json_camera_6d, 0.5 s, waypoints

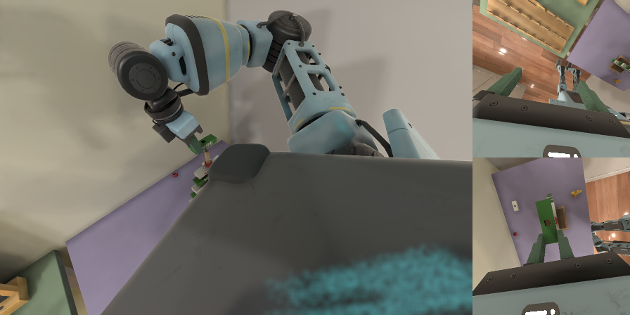R -112 -29 423, 20 52 83, 74 47 -47, 24. L -419 188 -170, 0 71 71, 46 -63 63, 110. Base. Head -63 45. Camera 622, 0 -71 -71
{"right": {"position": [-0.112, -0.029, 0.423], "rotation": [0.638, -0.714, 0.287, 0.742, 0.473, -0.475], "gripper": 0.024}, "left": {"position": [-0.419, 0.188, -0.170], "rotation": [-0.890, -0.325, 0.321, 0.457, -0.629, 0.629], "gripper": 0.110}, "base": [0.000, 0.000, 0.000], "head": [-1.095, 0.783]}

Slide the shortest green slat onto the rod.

{"right": {"position": [-0.107, -0.021, 0.426], "rotation": [0.645, -0.713, 0.276, 0.736, 0.481, -0.476], "gripper": 0.012}, "left": {"position": [-0.418, 0.187, -0.170], "rotation": [-0.890, -0.323, 0.323, 0.457, -0.628, 0.630], "gripper": 0.110}, "base": [0.000, 0.000, 0.000], "head": [-1.095, 0.783]}
